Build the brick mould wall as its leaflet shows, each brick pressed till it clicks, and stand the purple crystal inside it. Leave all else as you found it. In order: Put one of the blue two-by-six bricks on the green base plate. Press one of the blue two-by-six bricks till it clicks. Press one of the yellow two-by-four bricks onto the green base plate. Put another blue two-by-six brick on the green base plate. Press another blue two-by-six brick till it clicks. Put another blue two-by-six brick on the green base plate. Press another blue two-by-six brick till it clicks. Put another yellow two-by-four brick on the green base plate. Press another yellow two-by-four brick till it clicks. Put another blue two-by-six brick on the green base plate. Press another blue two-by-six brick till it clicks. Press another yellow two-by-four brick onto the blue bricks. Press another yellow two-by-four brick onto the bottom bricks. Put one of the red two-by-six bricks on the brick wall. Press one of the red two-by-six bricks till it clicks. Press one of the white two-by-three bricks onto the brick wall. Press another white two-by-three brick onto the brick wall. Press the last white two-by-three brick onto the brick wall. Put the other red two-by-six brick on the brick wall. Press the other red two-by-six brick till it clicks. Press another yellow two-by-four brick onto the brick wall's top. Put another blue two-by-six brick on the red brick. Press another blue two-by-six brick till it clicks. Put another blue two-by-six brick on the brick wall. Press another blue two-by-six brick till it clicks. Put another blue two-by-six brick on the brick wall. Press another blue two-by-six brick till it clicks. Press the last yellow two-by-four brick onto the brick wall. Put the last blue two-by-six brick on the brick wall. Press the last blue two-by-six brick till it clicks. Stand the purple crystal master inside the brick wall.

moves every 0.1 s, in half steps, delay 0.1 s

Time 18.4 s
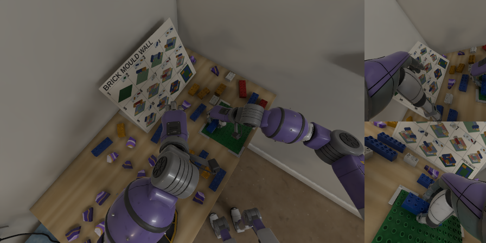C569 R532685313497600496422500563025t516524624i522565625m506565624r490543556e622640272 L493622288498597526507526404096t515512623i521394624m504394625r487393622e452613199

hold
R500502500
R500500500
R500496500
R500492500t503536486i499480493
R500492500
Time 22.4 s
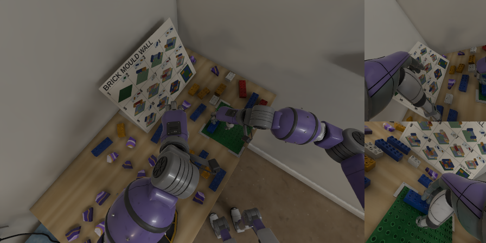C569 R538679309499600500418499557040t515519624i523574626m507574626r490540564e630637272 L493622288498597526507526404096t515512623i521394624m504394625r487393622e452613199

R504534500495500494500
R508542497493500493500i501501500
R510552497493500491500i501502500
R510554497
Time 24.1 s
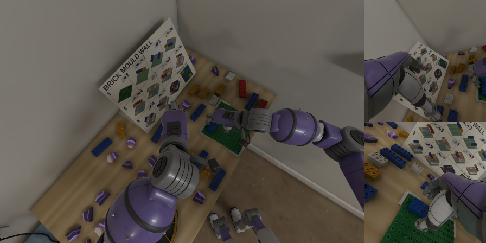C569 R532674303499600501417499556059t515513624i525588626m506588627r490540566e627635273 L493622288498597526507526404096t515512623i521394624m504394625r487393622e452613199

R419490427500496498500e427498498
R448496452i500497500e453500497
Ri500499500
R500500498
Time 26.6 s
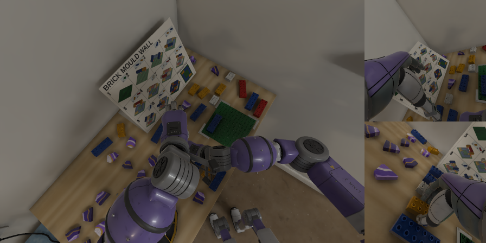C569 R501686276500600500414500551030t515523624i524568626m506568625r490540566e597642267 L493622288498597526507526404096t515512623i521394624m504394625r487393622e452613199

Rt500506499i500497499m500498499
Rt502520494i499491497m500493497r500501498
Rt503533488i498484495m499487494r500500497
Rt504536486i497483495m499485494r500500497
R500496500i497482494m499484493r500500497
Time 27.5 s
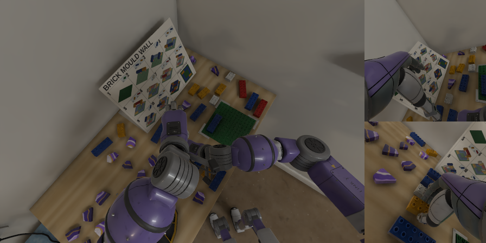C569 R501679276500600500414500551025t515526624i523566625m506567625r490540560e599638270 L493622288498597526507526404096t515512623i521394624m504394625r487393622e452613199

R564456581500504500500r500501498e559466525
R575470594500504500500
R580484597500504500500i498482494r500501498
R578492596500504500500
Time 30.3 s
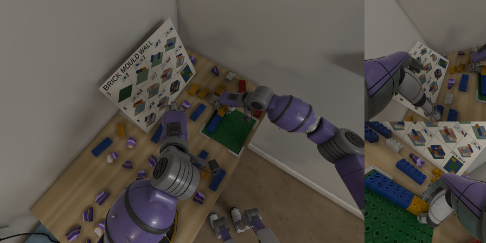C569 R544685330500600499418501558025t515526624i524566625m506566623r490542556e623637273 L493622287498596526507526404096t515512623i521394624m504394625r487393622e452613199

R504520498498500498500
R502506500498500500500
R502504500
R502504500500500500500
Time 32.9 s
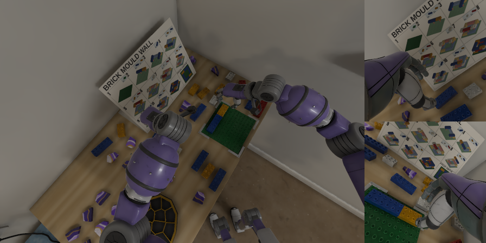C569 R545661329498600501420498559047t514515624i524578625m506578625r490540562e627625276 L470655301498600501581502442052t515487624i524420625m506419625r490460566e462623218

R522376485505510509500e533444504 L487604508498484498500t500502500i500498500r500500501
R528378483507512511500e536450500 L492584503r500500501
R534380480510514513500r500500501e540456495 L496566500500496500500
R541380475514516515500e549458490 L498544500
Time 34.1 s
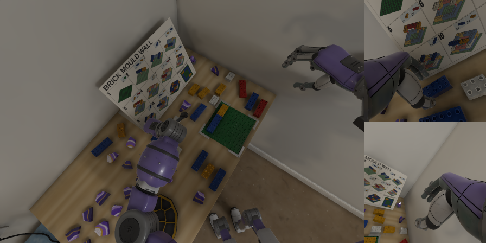C569 R573593312476587543458451576048t515515624i524578625m506578625r490540566e658605267 L467679303500600500587500451052t515487624i524420625m506420625r490460566e464632218

R519500488508508503500e519500488
Re506492495
hold
R500500500
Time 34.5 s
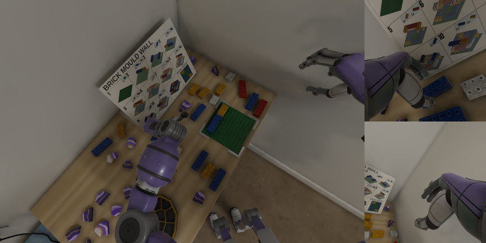C569 R578592309476582552466442574048t515515624i524578625m506578625r490540566e663606264 L467679303500600500587500451052t515487624i524420625m506420625r490460566e464632218

hold
L500508502t500494500i500505500m500505500
L498524502
L498532502i500505500m500505500
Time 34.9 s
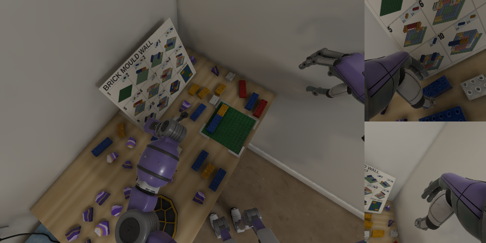C569 R578592309476582552466443575048t515515624i524578625m506578625r490540566e663605264 L467680303500600500587500451050t515485624i524421625m506421625r490460566e464632218

L500530500t500496500i500505500m500505500
L500522500t500496500i500505500m500505500
L500512500i500505500m500505500
Lt500496500i500505500m500505500
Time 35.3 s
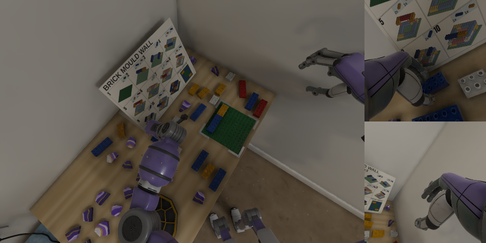C569 R578592309476582552466443575048t515515624i524578625m506578625r490540566e663605264 L467686303500600500587500451036t515479624i524428625m506428625r490460566e465635218

Lt500496500i500505500m500505500
Lt500496500i500505500m500505500
Lt500495499i500503499m500503499
Lt501480494i499509497m500508496r500500498
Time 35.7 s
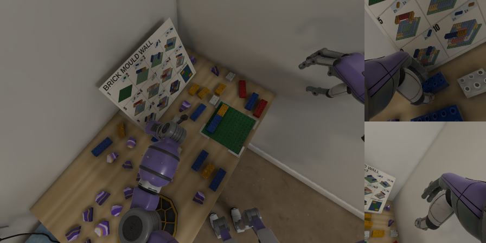C569 R578592309476582552466443575048t515515624i524578625m506578625r490540566e663605264 L467686303500600500587500451029t515477625i524433626m506433626r490460566e465635218

Lt503467488i498514495m500514493r500500497
Lt504464486i498517494m500516493r500500497
L500486500i498518494m499518493r500500497
L500458500r500500497
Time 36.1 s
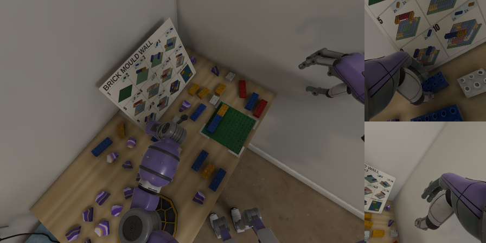C569 R578592309476582552466443575048t515515624i524578625m506578625r490540566e663605264 L467686303500600500587500451026t515474624i524434625m507433625r490460563e465635218

L518438498502512500500i497518494r500500497
L554436496500534500500r500500497e485470490
L586448492498554500500
L602464492500564500500r500499497
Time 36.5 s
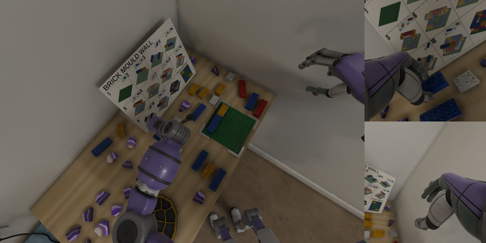C569 R578592309476582552466443575048t515515624i524578625m506578625r490540566e663605264 L474674302500600500578500437025t515474624i524434625m506434625r490460559e463631217

L606480492500568500500
L610488491500570500500
L610492491500570498500r500499499e503496506
L612496491498570498500e505496511
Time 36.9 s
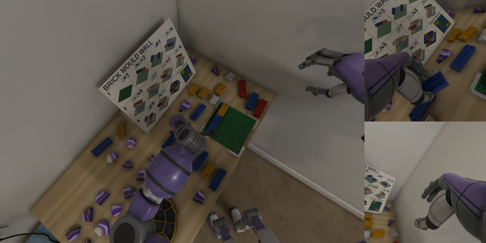C569 R578592309476582552466443575048t515515624i524578625m506578625r490540566e663605264 L497670300499600500538501407025t515474624i524434625m506434625r490459557e462629216

L608500492500568500500e512498519
L612504491500570498500r500499499
L608508492500570498500
L610516491500570498500
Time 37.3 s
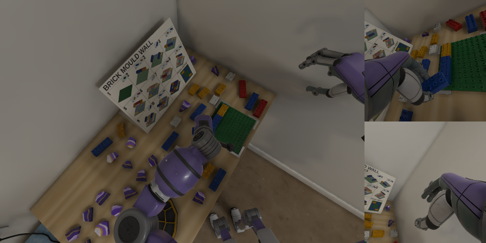C569 R578592309476582552466443575048t515515624i524578625m506578625r490540566e663605264 L520670299499600500488500401025t515474624i524434625m506434625r490457556e464629220

L604526492500566500500
L588536494500556500500
L558544497500538498500
L528550499500518498500
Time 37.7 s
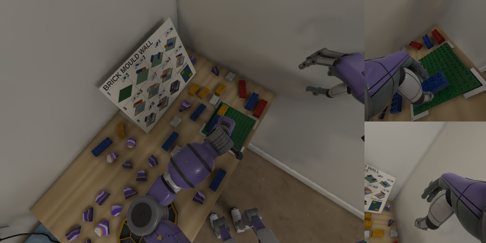C569 R578592309476582552466443575048t515515624i524578625m506578625r490540566e663605264 L540676297499600501446500416025t515474624i524434625m506434625r490457555e471632226

L506540497e504514498
L500520498
hold
hold
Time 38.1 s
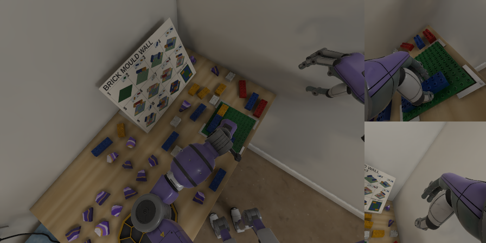C569 R578592309476582552466443575048t515515624i524578625m506578625r490540566e663605264 L542682297499600500443500418025t515474624i524434625m506434625r490457555e472636227

hold
L496502502
L494504503
L496504500
L498504500
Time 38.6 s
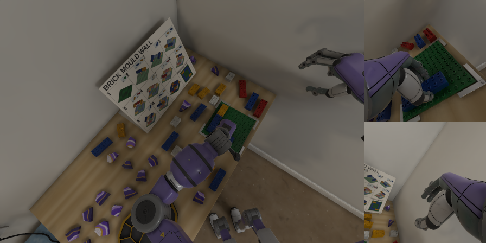C569 R578592309476582552466443575048t515515624i524578625m506578625r490540566e663605264 L541683297499600500443500418025t515474624i524434625m506434625r490457555e472636227

L500506500
L500508500
L500512498498500500500
L498516498
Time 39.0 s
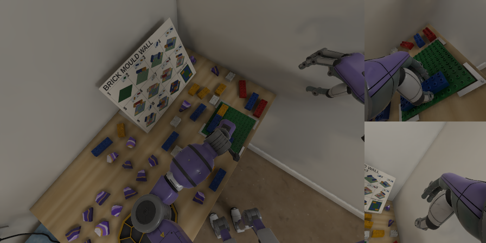C569 R578592309476582552466443575048t515515624i524578625m506578625r490540566e663605264 L541684297500600501443500418025t515474624i524434625m506434625r490457555e472636226

L498512498
L500506498
L500504500
hold
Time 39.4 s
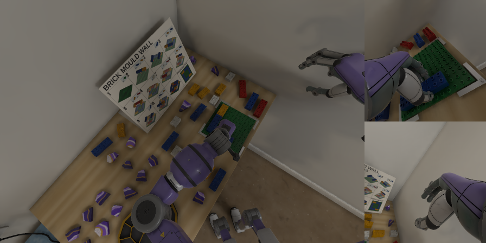C569 R578592309476582552466443575048t515515624i524578625m506578625r490540566e663605264 L541684297500600500443500418025t515474624i524434625m506434625r490457555e472636226

hold
L500502500t503473491i498514496m500513495
L500500500500500500500t501490498i499505499m500505499
Lt500501500i500499500m500499500
L500498500t500501500i500499500
L500484500t500501500i500498500m500498500
L498470500t500502500i500498500m500498500
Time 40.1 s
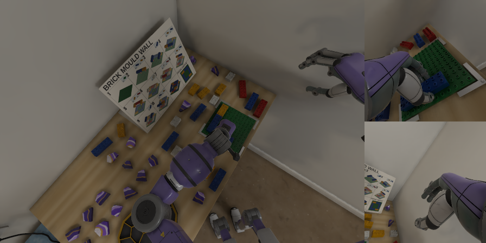C569 R578592309476582552466443575048t515515624i524578625m506578625r490540566e663605264 L541684297500600500443500418029t515477624i524432625m506432625r490457555e472636226

L493470493t500505500i500495500m500495500r500501502
L488482481m500495500r500501505
L481492476t500502500r500502508
L479502474r500502506
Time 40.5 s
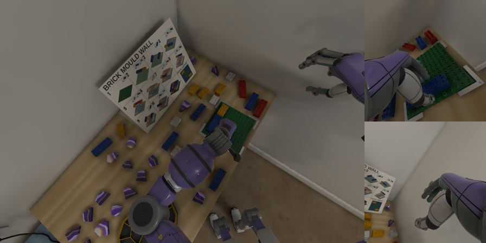C569 R578592309476582552466443575048t515515624i524578625m506578625r490540566e663605264 L540679295499600500443500418038t515481624i524428625m506428626r490458557e470634225

L486510482r500501505
L495514493
L498524496496498500500r500500502
L498532496494498503500
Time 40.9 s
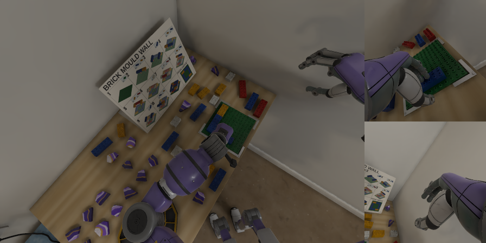C569 R578592309476582552466443575048t515515624i524578625m506578625r490540566e663605264 L537680291500600500443500418039t515481624i524427625m506427625r490460565e468635222

L495540494493500505500i500499500
L493550493489500505500i500498500e507508505
L493550491i500496501m501498502
Lm501497503
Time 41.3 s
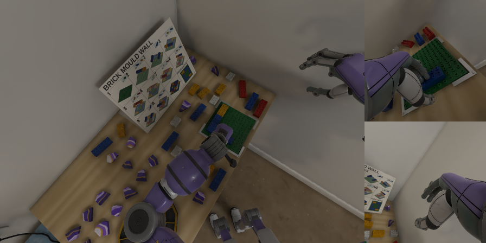C569 R578592309476582552466443575048t515515624i524578625m506578625r490540566e663605264 L537682292500600500443499418037t515481624i523429624m506429623r490460566e468635222

L493544491i500495502m501496504
Li500494502m501496504
Lm501495504
Li500493502m501495504
L493542493t500502500i500489502m501491505
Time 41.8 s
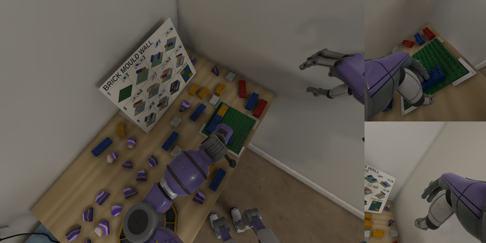C569 R578592309476582552466443575048t515515624i524578625m506578625r490540566e663605264 L537682292500600500443500418037t515481624i524429625m506428623r490460566e468635222

L496522496494500503500t500506500i500485501m501486504
L498500500500498500500i500483501m501485504
L488476503500490500500i500484500m501485503
L473456507498476500500t500501500i501487500m500488502
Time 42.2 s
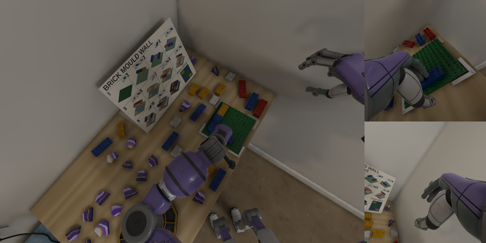C569 R578592309476582552466443575048t515515624i524578625m506578625r490540566e663605264 L536681291501600501444502417050t515486624i523421626m507420627r490460566e467635221

L444456504498456502500i500498500m500499500
L418468501498438502500i500507500m499507498
L406480503498428500500i500509500e477482472
L410488502498430500500m500505498
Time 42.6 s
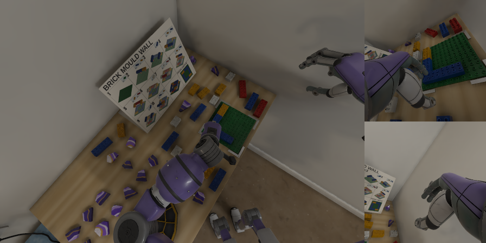C569 R578592309476582552466443575048t515515624i524578625m506578625r490540566e663605264 L520672292500600500485500401054t515486624i524418626m506418626r490460566e462631215

L446494502500458500500m500502499
L480498500500484500500
hold
hold
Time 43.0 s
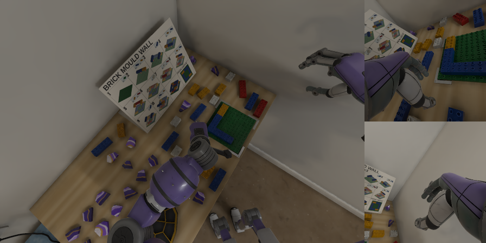C569 R578592309476582552466443575048t515515624i524578625m506578625r490540566e663605264 L513671292501600500504500400051t515486624i524420626m506420625r490460566e461630214

L462502502500472502500
L422504503500440502500t500496500i500503500m500502500
L405506501500428500500t500499500i500501500m500501500
L405508501500428500500t500495500i500503500m500502500
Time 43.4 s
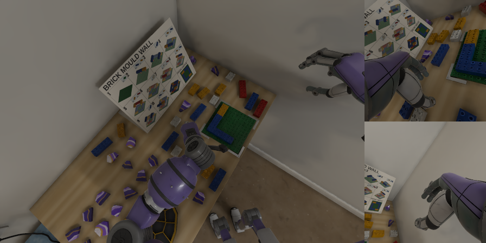C569 R578592309476582552466443575048t515515624i524578625m506578625r490540566e663605264 L502672293500600500532500405049t515485624i524421626m506421625r490460566e460630213

L408516503500428500500t500501500i500500499m500500501e502500504
L412524504498432500500m500500501
L434532502498448502500i500499500m500499500
L460536501500468502500m500500499
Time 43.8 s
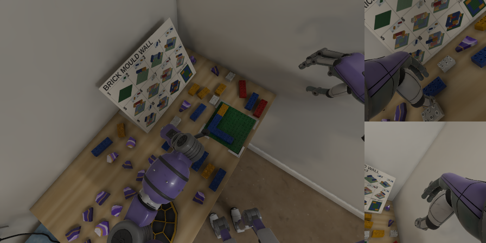C569 R578592309476582552466443575048t515515624i524578625m506578625r490540566e663605264 L483675293500600500573500432048t515484624i524422625m506421626r490460566e460631212

L482524500
L494510501500496500500
hold
hold
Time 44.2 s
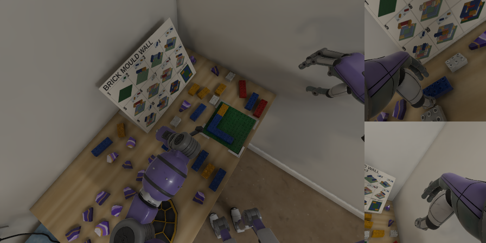C569 R578592309476582552466443575048t515515624i524578625m506578625r490540566e663605264 L480679293500600500580500439049t515485624i524421625m506421625r490460566e461633212

L500516500t500497500i500503500m500502500
L500530500t500495500i500505500m500504500
L500534500t500495500i500505500m500504500
L500526500t500495500i500505500m500504501
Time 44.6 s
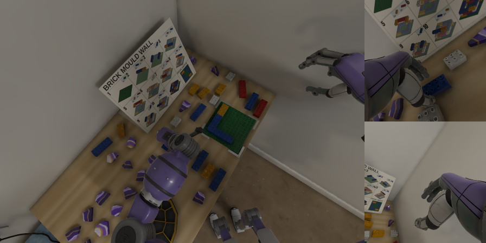C569 R578592309476582552466443575048t515515624i524578625m506578625r490540566e663605264 L480684293500600500580500439041t515481624i524426626m506425625r490460566e461635212

L502516500t500496500i500505500m500504501
L502506500t500496500i500505500m500505500
L500502500t500496500i500506500m500506500
Lt500496500i500506500m500506500
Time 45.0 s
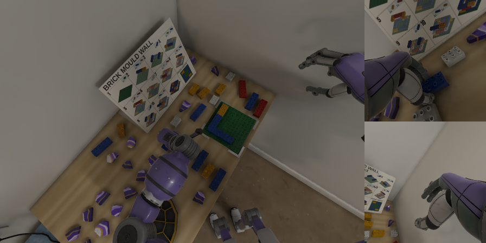C569 R578592309476582552466443575048t515515624i524578625m506578625r490540566e663605264 L480686293500600500580500439031t515477625i524432626m506430625r490460566e462636212

Lt500500499i500501500m500505500
Lt500498499i500502499m500501499
Lt501484496i499508497m500506497r500500499
Lt503470491i498514496m499512495r500500497
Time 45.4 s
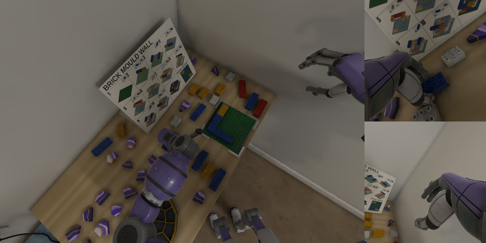C569 R578592309476582552466443575048t515515624i524578625m506578625r490540566e663605264 L480686293500600500580500439029t515477624i524433625m506433625r490460566e462636212

L500496500t504462486i497519494m499517493
L500470500t504464486r500500497
L506442499r500500497
L532422498500510500500e495466511
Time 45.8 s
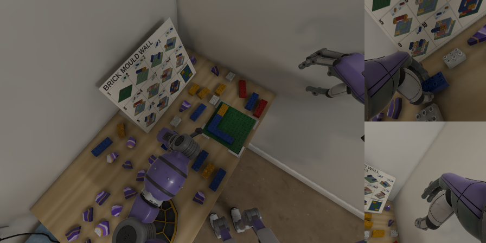C569 R578592309476582552466443575048t515515624i524578625m506578625r490540566e663605264 L480682293500600500579500439025t515474624i524434625m506434625r490460562e461635212

L562418497500522500500r500500497
L592430493500534500500
L614448493498540500500r500499497
L624466492498544500500e525492541
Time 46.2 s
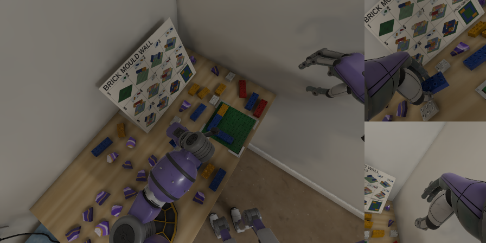C569 R578592309476582552466443575048t515515624i524578625m506578625r490540566e663605264 L495667292500600501567501426025t515474624i524434625m506434625r490460559e462630216

L624476492500544500500e529494543
L630486489500546500500r500499499e538500546
L630492491500546500500e544504549
L626502491498546498500e548506547
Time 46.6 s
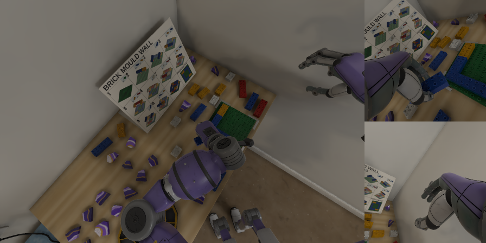C569 R578592309476582552466443575048t515515624i524578625m506578625r490540566e663605264 L522662290499600501539501408025t515474624i524434625m506434625r490458557e468629225

L622512492498544498500r500499499e549512545
L602526492500536498500e544518533
L576538493500528500500e535522520
L540526497
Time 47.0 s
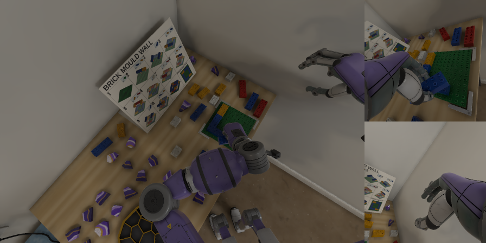C569 R578592309476582552466443575048t515515624i524578625m506578625r490540566e663605264 L545666289499600500511500401025t515474624i524434625m506434625r490457556e479631234

L514512498500504498500
L500502500
hold
B501500501
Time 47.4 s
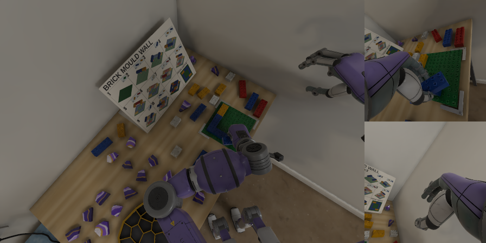C569 R578592309476582552466443575048t515515624i524578625m506578625r490540566e663605264 L549668288500600500507500400025t515474624i524434625m506434625r490457556e481633236

B507503504
B518509511
B531517518
B542523525
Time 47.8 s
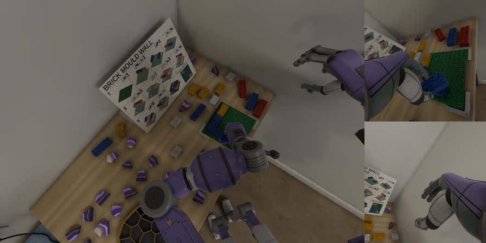C569 R573592312475582552465442574048t515515624i524578625m506578625r490540566e660605267 L544668291499600500509500400025t515474624i524434625m506434625r490457556e478633237

B549527529
B553529532
B552529531
B547526528
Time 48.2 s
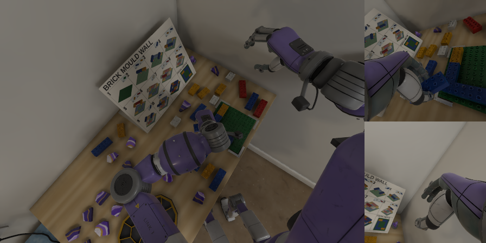C569 R538592332470582549457443570048t515515624i524578625m506578625r490540566e629605296 L512669308500600500519500402025t515474624i524434625m506434625r490457556e451633247

B540522524
B530516519
B518509511
hold
